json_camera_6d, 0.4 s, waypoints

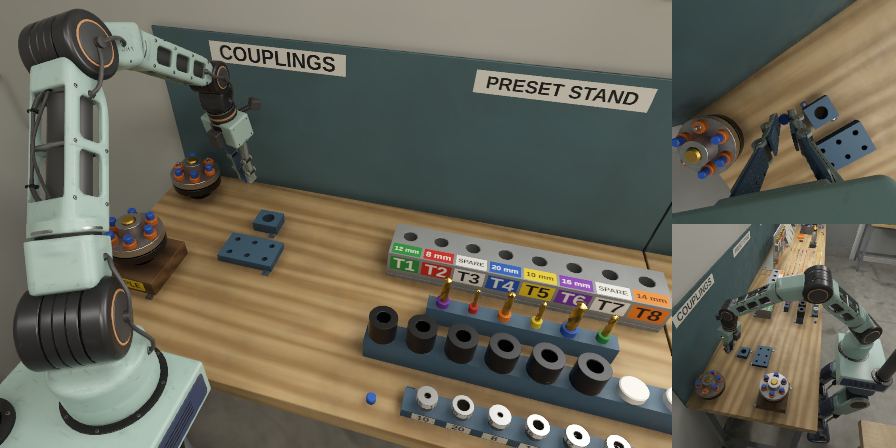R -228 -128 1176, 13 63 77, 82 37 -44, 17. Base. Camera 797, -1 -75 -66
{"arm": {"position": [-0.228, -0.128, 1.176], "rotation": [0.558, -0.685, 0.469, 0.821, 0.370, -0.436], "gripper": 0.017}, "base": [0.000, 0.000, 0.000]}

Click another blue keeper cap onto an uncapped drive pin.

{"arm": {"position": [-0.315, -0.187, 1.229], "rotation": [0.558, -0.687, 0.466, 0.821, 0.373, -0.432], "gripper": 0.000}, "base": [0.000, 0.000, 0.000]}
